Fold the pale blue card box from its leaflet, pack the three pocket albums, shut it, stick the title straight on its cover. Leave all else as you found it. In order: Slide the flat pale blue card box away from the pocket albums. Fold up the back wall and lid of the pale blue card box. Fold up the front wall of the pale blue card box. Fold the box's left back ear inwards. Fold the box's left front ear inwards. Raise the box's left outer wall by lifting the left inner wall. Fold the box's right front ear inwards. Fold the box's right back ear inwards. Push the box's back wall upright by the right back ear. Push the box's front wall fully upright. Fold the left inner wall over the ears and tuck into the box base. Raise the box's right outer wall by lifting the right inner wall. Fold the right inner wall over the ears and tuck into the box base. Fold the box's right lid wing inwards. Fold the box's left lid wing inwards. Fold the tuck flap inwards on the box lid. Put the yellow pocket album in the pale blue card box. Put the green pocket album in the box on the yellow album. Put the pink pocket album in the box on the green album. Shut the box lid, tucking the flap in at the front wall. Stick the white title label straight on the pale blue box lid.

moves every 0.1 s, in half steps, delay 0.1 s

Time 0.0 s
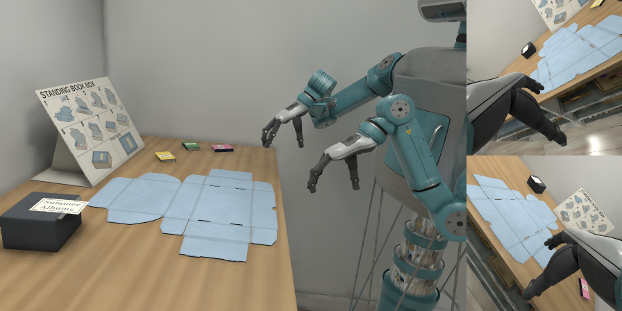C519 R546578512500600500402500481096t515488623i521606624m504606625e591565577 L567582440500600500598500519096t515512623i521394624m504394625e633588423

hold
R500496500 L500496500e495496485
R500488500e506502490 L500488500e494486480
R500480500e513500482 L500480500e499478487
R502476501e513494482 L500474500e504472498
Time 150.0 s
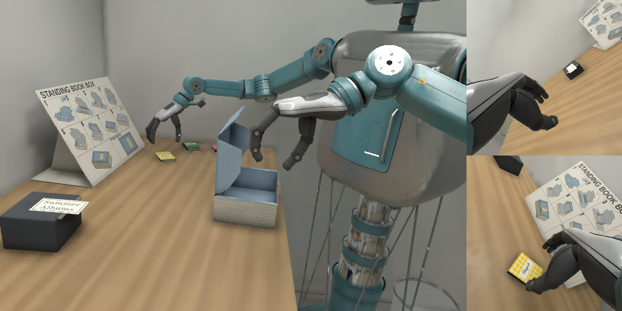C519 R444593547500600500411500454077t515501624i521593625m504593625e533545583 L520549386469595495594531514042t515482624i521424625m504425626e620534361

R500528500500498500500
R499542502500496500500
R500548504
R500548504500498500500
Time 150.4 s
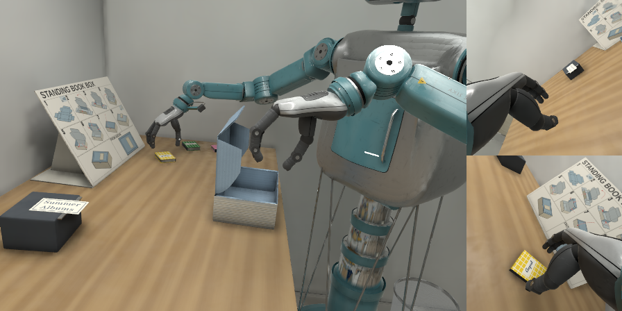C519 R444599547500600500412500453077t515501624i521593625m504593625e533547582 L520549386469595495594531514042t515482624i521424625m504425626e620534361

R501548503500496500500
R500534500
R500518500
hold
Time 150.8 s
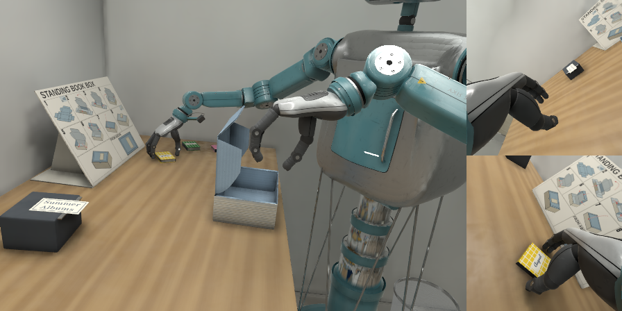C519 R444608548500600500413500451077t515501624i521593625m504593625e533551579 L520549386469595495594531514042t515482624i521424625m504425626e620534361

hold
hold
Rt500507500i500494500m500495500
hold
Ri500494500m500495500
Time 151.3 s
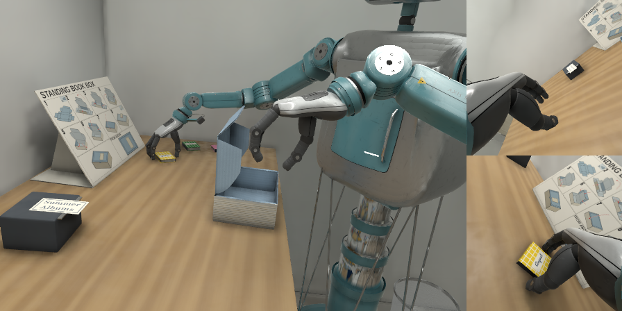C519 R444609548500600500413500451072t515504624i521590625m504591625e533551579 L520549386469595495594531514042t515482624i521424625m504425626e620534361

Rt500506500i500494500m500495500
Rt500505500i500494500m500495500
Rt500505500i500494500m500495500
Rt500504500i500495500m500495500
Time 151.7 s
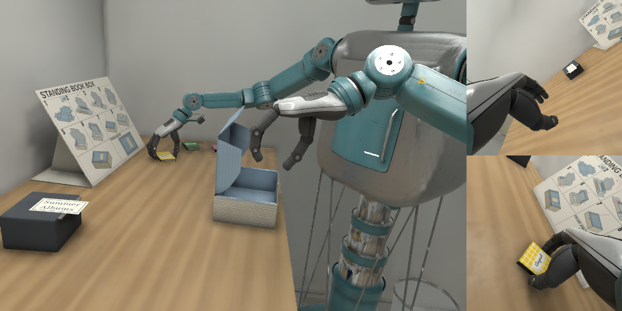C519 R444609548500600500413500451058t515511624i521583625m504585625e533551579 L520549386469595495594531514042t515482624i521424625m504425626e620534361

Rt500504500i500495500m500495500
Rt500499500i500500501m500495500
Ri500501500m500495500
Rt500503500i500498500m499500500
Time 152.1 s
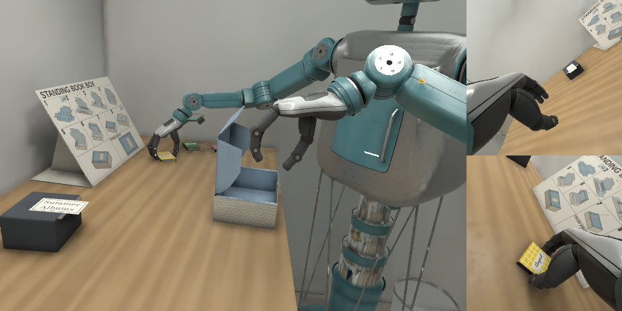C519 R444608548500600500413500451054t515511624i521581626m504580625e533551579 L520549386469595495594531514042t515482624i521424625m504425626e620534361

Rt500511500i500493499m500499500
Rt501518498i500490499m500498499
Rt501517498i500490499m500496499
Rt501517498i500488499m500494499
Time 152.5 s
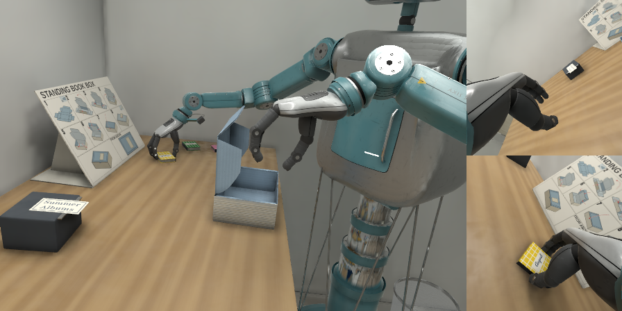C519 R444609548500600500413500451051t515514624i521580625m504580625e533551579 L520549386469595495594531514042t515482624i521424625m504425626e620534361

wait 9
R500490500
R500474500
R500462500
R500458500
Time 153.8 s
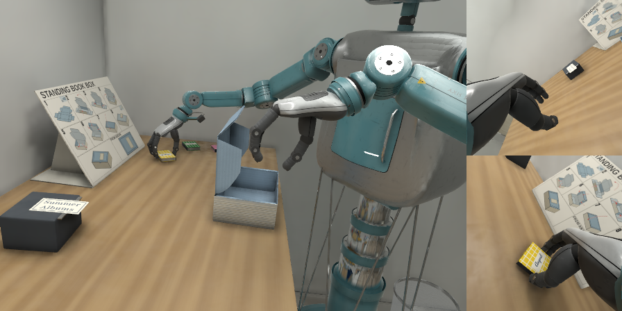C519 R444606548500600500413500451051t515514624i522579626m504580625e533550580 L520549386469595495594531514042t515482624i521424625m504425626e620534361

R500468500
R500484500
R500496500
hold
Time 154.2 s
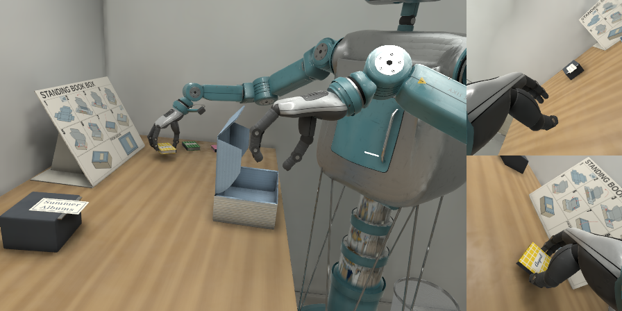C519 R444600548500600500413500451051t515514624i522579626m504580625e533547582 L520549386469595495594531514042t515482624i521424625m504425626e620534361

hold
R507482481499498502500
R513462461496494502500
R520446446495492504500
R523438437494492506500
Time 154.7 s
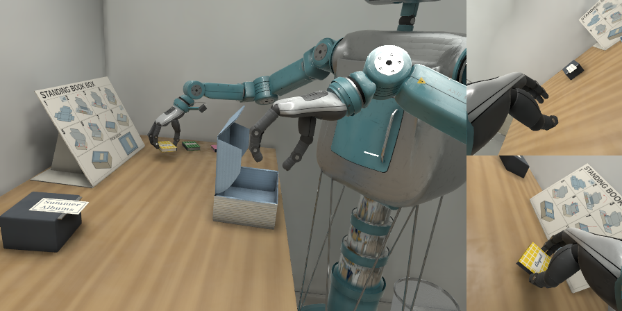C519 R446596544499600499414498450051t515514624i522579626m504580625e533547583 L520549386469595495594531514042t515482624i521424625m504425626e620534361

R525434433496490507500
R525434433496490507500
R524434432494490506500
R524434432495490504500
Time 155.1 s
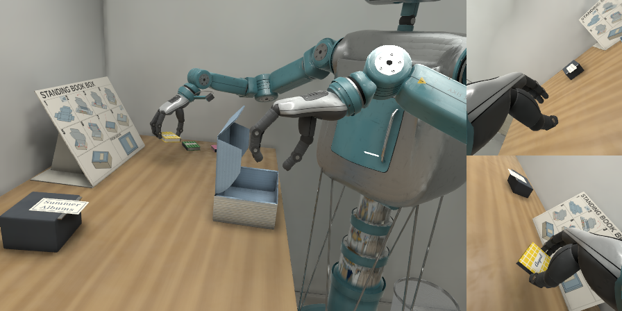C519 R450582530494600496417493444051t515514624i522579626m504580625e533545584 L520549386469595495594531514042t515482624i521424625m504425626e620534361

R525434431495490504500
R527434432494490506500
R525434433494490506500
R524434432494490506500
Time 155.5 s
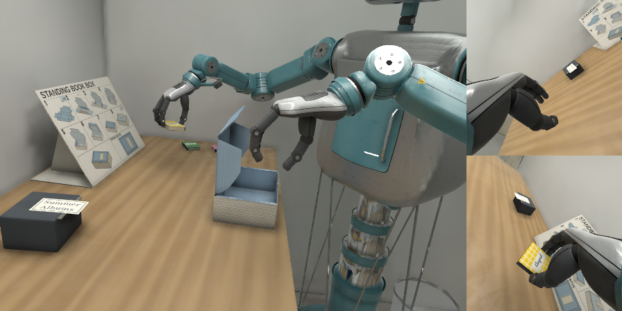C519 R455568515490599492422487439051t515514624i522579626m504580625e529544581 L520549386469595495594531514042t515482624i521424625m504425626e620534361

R524434432494492506500
R524434432494492506500
R525434433494490506500
R525434433494490506500
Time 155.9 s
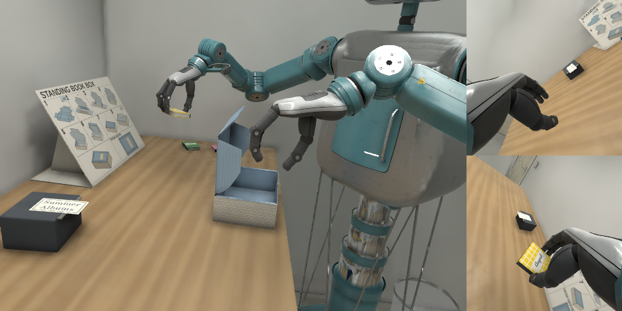C519 R460554501487598487427482435051t515514624i522579626m504580625e523543575 L520549386469595495594531514042t515482624i521424625m504425626e620534361

R524434432494490506500
R525434431494490506500
R524434432494490506500
R524436435494490506500
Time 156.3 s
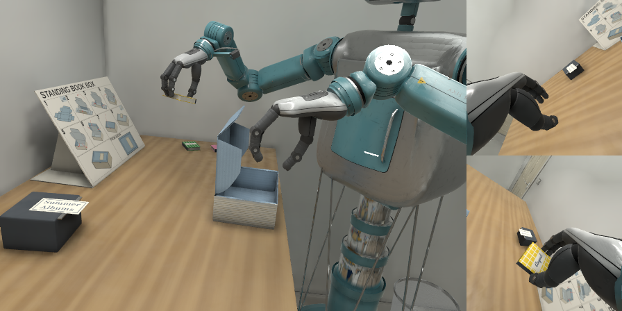C519 R465540486484597482432476430051t515514624i522579626m504580625e516541564 L520549386469595495594531514042t515482624i521424625m504425626e620534361

R521444445495492504500
R516456456496494502500
R509476475498496503500
R504492490499498502500
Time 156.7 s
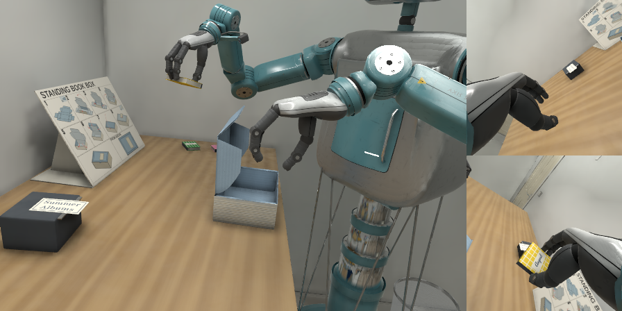C519 R470528474482596478437471427051t515514624i522579626m504580625e510537553 L520549386469595495594531514042t515482624i521424625m504425626e620534361

Ri498489498m501494499
hold
B499501499
B495505495
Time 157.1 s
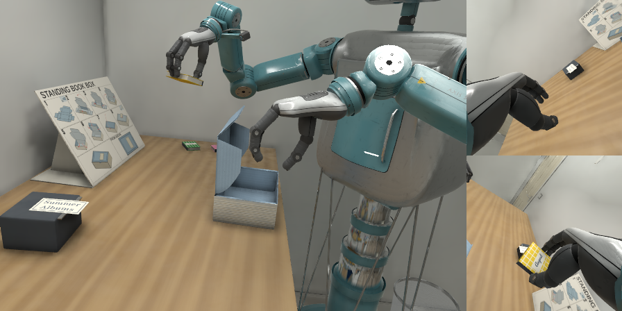C519 R470527473481596478438471427051t515513624i520579625m505580625e510537552 L520549386469595495594531514042t515482624i521424625m504425626e620534361

B486513486
B476523476
B468532468
B462538462
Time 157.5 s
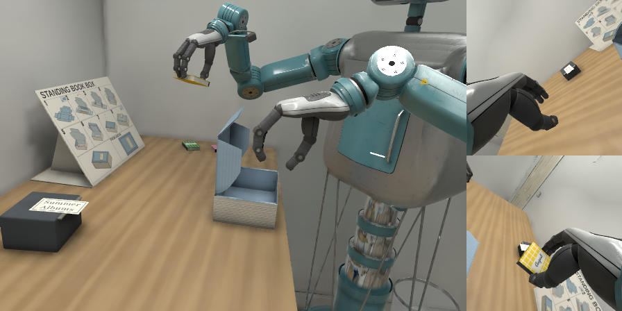C519 R476527477481596478435471430051t515513624i520579625m505579625e520537554 L523549388469595497595531510042t515482624i521424625m504425626e623534359

B458542458
B457543456
B458543456
B461540459
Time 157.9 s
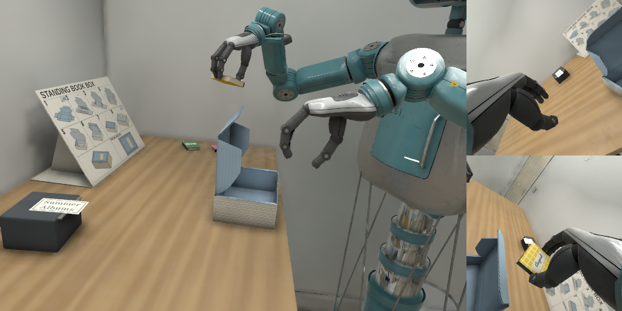C519 R501527487478596481427471438051t515513624i520579625m505579625e553537559 L536549394469595501595531498042t515482624i521424625m504425626e630534352

B466534465
B473526473
B482518481
B492508490
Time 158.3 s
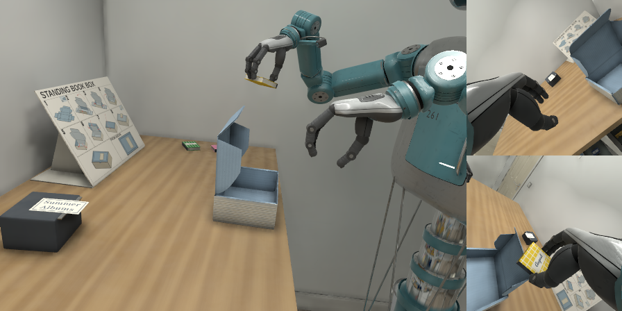C519 R523527494475596484421470446051t515513624i520579625m505579625e582537559 L547549397469595504594532488042t515482624i521424625m504425626e636534346

hold
hold
hold
hold
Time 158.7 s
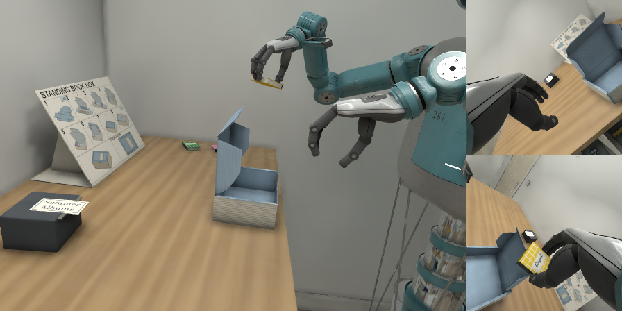C519 R524527495475596484420471448051t515513624i520579625m505579625e586537559 L547549398469595505594531486042t515482624i521424625m504425626e637534345

hold
hold
R500524488500508496500
R502548475502516494500
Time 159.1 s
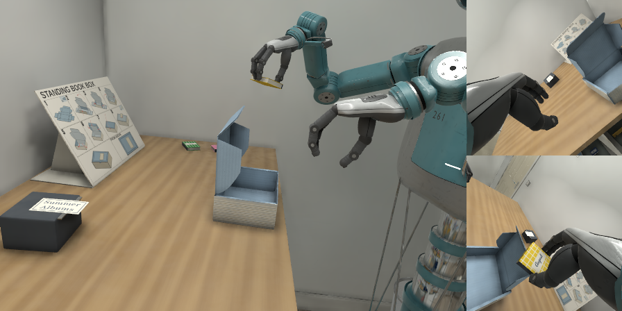C519 R525527495475596484420471448051t515513624i520579625m505579625e586537559 L548549398469595505594531486042t515482624i521424625m504425626e637534345

R500570462504524490500
R498580458503528488500
R500586455503530488500
R502586456503530488500
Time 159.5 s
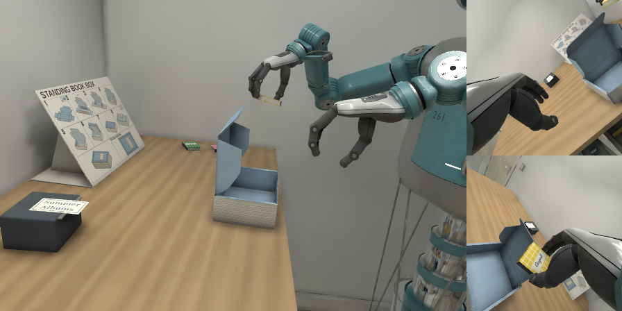C519 R525540488480597489411478461051t515513624i520579625m505579625e585543554 L548549398469595505594531486042t515482624i521424625m504425626e637534345

R502586456503530488500
R500586455503530488500
R500586455503530488500
R499586457503530488500
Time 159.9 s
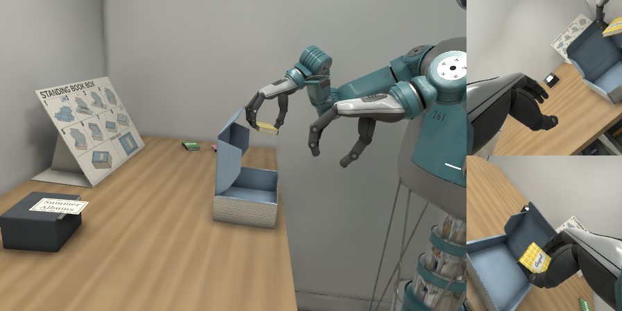C519 R525559479488599495403487482051t515513624i520579625m505579625e586550542 L548549398469595505594531486042t515482624i521424625m504425626e637534345

R501586458503530488500
R501586458503528488500
R495586464504524490500
R488590471503520492500
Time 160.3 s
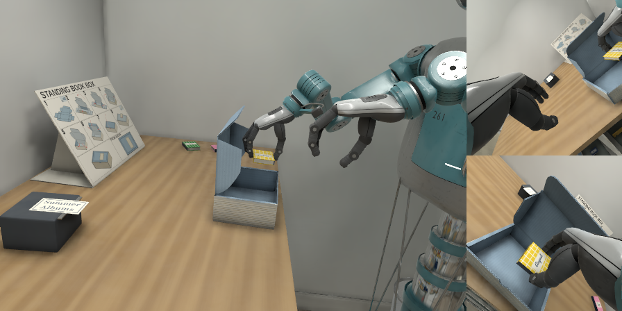C519 R525577470496600499400497503051t515513624i520579625m505579625e587556529 L548549398469595504594531486042t515482624i521424625m504425626e637534345

R478590486500512496500e510512473
R473586497e509508486
R475572503499502502500e507508493
R482558503
